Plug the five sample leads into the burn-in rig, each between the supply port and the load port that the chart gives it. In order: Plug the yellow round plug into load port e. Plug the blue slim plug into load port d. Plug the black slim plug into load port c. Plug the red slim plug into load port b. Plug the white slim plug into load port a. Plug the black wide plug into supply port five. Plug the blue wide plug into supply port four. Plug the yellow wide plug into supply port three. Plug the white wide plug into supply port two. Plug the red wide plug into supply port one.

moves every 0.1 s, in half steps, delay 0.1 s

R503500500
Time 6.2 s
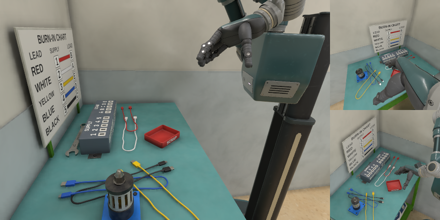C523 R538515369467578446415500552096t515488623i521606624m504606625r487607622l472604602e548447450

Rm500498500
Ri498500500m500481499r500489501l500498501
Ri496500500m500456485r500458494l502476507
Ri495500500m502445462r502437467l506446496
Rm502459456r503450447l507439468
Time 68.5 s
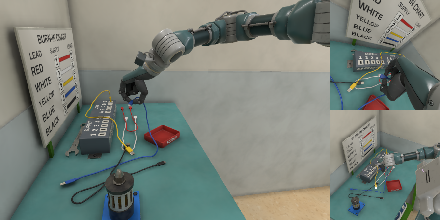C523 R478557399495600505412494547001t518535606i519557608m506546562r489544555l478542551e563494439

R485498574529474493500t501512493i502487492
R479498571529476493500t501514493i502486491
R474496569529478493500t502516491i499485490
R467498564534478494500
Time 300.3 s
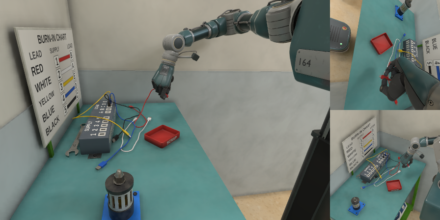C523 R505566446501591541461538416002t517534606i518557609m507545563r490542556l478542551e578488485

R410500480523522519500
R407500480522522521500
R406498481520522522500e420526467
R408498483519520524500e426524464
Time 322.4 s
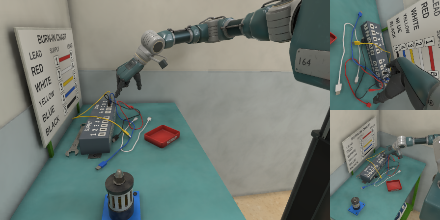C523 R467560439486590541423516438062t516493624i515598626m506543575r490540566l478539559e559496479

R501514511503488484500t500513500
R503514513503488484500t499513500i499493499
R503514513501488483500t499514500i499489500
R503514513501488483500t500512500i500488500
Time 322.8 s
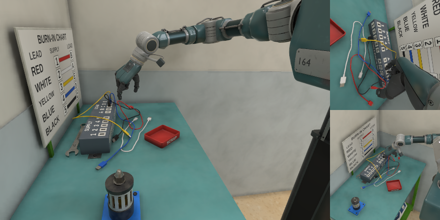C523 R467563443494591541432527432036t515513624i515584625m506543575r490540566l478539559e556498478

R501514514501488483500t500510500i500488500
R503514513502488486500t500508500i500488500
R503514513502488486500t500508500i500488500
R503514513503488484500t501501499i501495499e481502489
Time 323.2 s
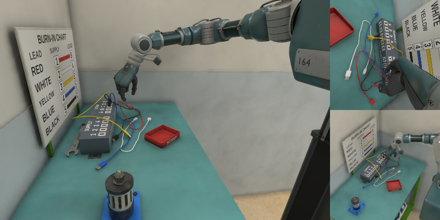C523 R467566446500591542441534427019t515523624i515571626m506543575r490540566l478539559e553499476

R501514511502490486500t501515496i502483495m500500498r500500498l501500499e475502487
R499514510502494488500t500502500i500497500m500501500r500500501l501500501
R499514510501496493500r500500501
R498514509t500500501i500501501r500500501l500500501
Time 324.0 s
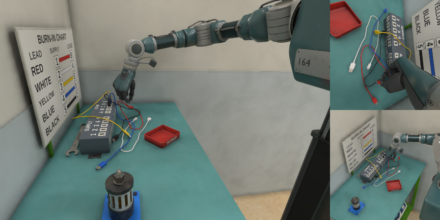C523 R466572450507590543450541423000t516536623i516557623m506543573r490540565l479539559e548500473

R498512506
R496512507
R498512506
R500508503
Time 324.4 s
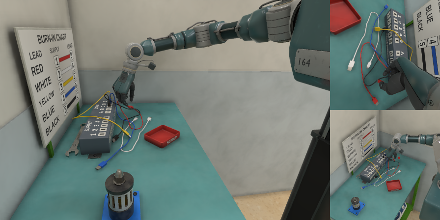C523 R465576452507590543450540423009t515530624i515564625m506544575r490540566l479539560e547501473

hold
hold
hold
R499504504
R497510510
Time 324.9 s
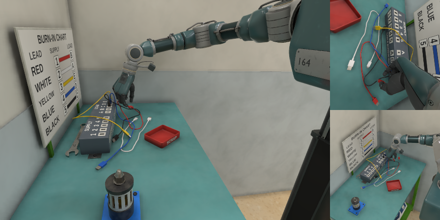C523 R465577453507590543450540423009t515529624i515564625m506544575r490540566l479539560e547502472

R495514512
R495512512502500501500
R496510507
R498508506
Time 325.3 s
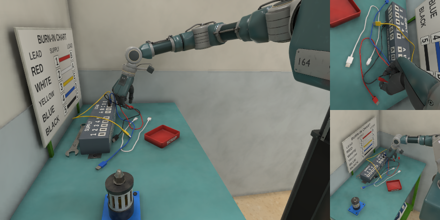C523 R463579456507590544450541424009t515529624i515564625m506544575r490540566l479539560e546503472

R499506504
R501506506
hold
hold
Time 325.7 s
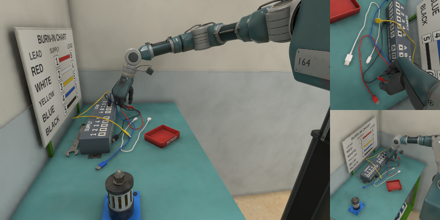C523 R463581457507590544450541424009t515529624i515564625m506544575r490540566l479539560e546504471

hold
hold
hold
hold
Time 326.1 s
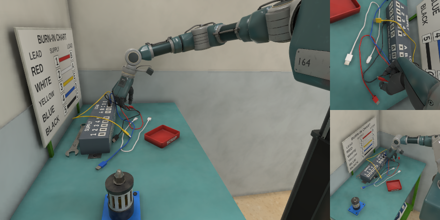C523 R463581457506590544450541424009t515529624i515564625m506544575r490540566l479539560e546504471

hold
hold
hold
hold
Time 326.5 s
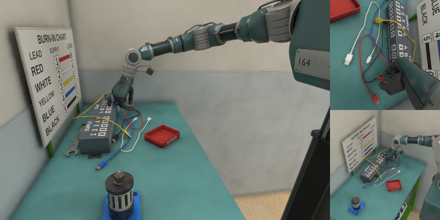C523 R463581457506590544450541424009t515529624i515564625m506544575r490540566l479539560e546504471

hold
hold
hold
hold
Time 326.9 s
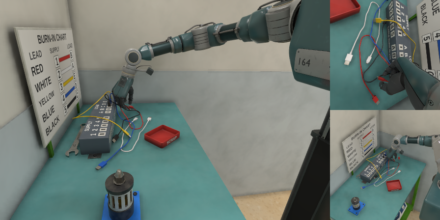C523 R463581457506590544450541424009t515529624i515564625m506544575r490540566l479539560e546504471

hold
hold
hold
hold
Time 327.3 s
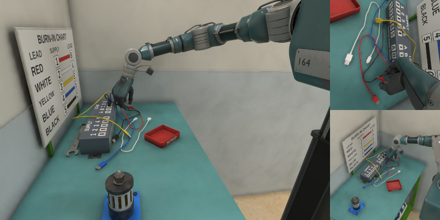C523 R463581457506590544450541424009t515529624i515564625m506544575r490540566l479539560e546504471

hold
hold
hold
hold
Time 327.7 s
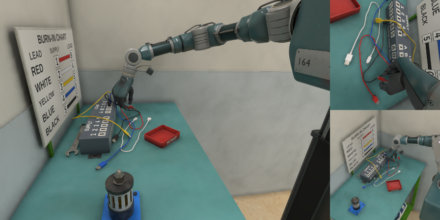C523 R463581457506590544450541424009t515529624i515564625m506544575r490540566l479539560e546504471

hold
hold
hold
hold
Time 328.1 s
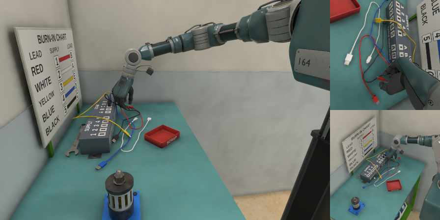C523 R463581457506590544450541424009t515529624i515564625m506544575r490540566l479539560e546504471

hold
R503502500t500502500i500499500
R502504501t500504500i500496500
Rt500504500
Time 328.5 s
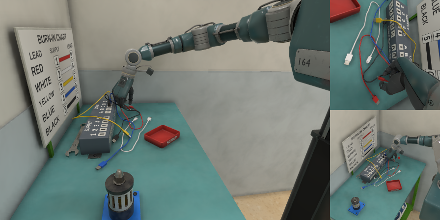C523 R463582457506590544450541424008t515530624i515563625m506544575r490540566l479539560e546504471

Rt500504500i500496500
Rt500503500i500496500
Rt500503500i500496500
Rt500503500i500496500
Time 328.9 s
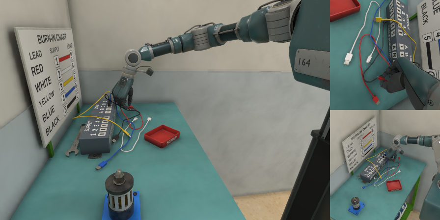C523 R463582457506590544450541424000t515535624i516557625m506544575r490540566l479539560e545504471

Rt500503500i500495500
Rt500504500
Ri501495499
Rt500504500i501495499
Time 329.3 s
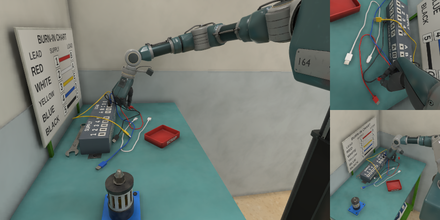C523 R463582457506590544450541424000t515539624i516553626m506544575r490540566l479539560e545504471

Rt500504500
Rt500505500
Rt500506500i500496499
Rt500506500
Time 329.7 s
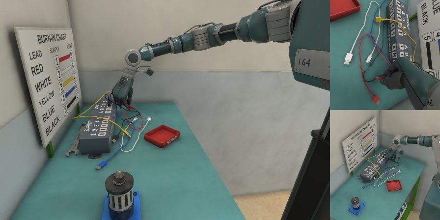C523 R463582457506590544450541424000t515541625i517552626m506544575r490540566l479539560e545504471

Rt500505499i500497499
Rt501513495i502486495m500500498r500500498l500500499
Rt502523491i504478491m500500497r500500497l500500497
Rt503528488i505474487m500500497r500500497l501500497
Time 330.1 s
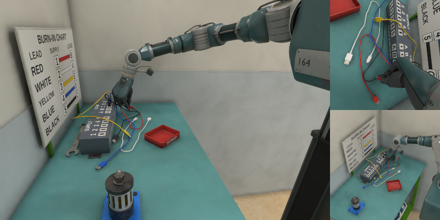C523 R463582457506590544450541424000t514541626i517551625m506544574r490540565l479539559e545504471

Rt504528489i505475488m500500497r500500497
Ri505477488m500500497l501500498
Rt505520493i503484493m500500499r500500499l500500499
Rt503502497i500500498m500500502r500500502l500500502
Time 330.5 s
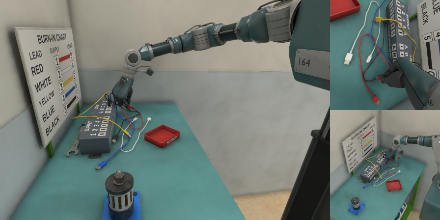C523 R463582457506590544450541424000t512542625i517550625m506544570r490540562l479539556e545504471

Rt503488499i499512500m500500504r500501503l500499502
Rt502487499i498513500m500500504r500501503l500500502
Rr500500502l500500502
hold
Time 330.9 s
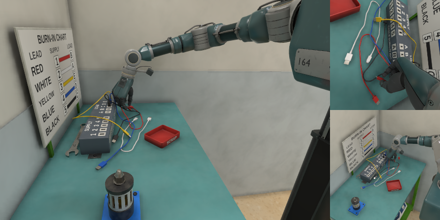C523 R463582457506590544450541424005t515532624i515561625m506544574r490541565l479539558e545504471

Ri500502500
hold
hold
hold
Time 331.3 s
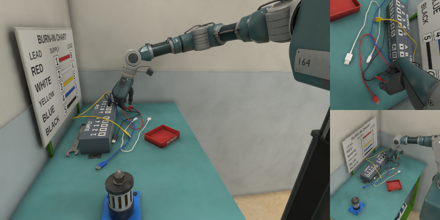C523 R463582457506590544450541424010t515529624i515564625m506544574r490540566l479539559e545504471

hold
hold
hold
hold
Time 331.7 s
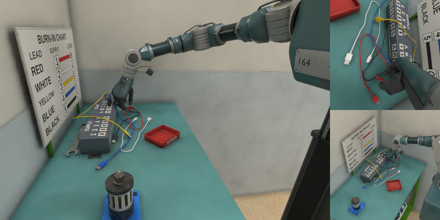C523 R463582457506590544450541424010t515529624i515564625m506544574r490540566l479539559e545504471

hold
hold
R503502500
R504508501
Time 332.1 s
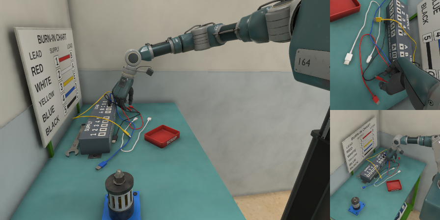C523 R463582457506590544450541424010t515529624i515564625m506544574r490540566l479539559e545504471

R506512502
R505512504
R505510504
R504510501
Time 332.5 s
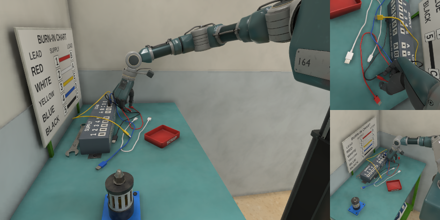C523 R463585458506590544450541424010t515529624i515564625m506544574r490540566l479539559e546505471

hold
hold
hold
hold
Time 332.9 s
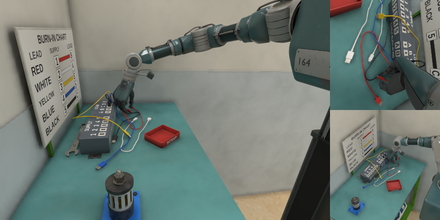C523 R463586459506590544450541424010t515529624i515564625m506544574r490540566l479539559e546505471

R502500501493496502500
R503504503485492506500
R505506507481490507500
R505506507481490507500
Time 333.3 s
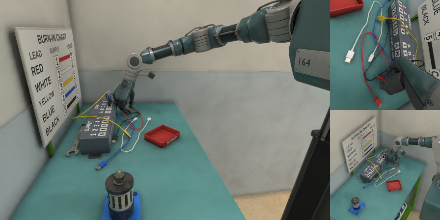C523 R463587459503593537452534419010t515529624i515564625m506544574r490540566l479539559e546506471

R503504505481490507500
R503506503482490509500
R503504503488494505500
hold
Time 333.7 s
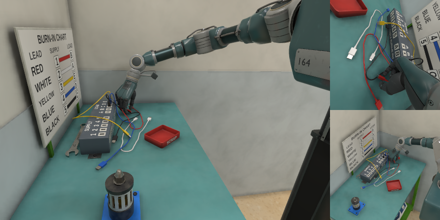C523 R463588459496597524457520412010t515529624i515564625m506544574r490540566l479539559e549508472

hold
hold
hold
R503498497498500493500t500503500i500498500
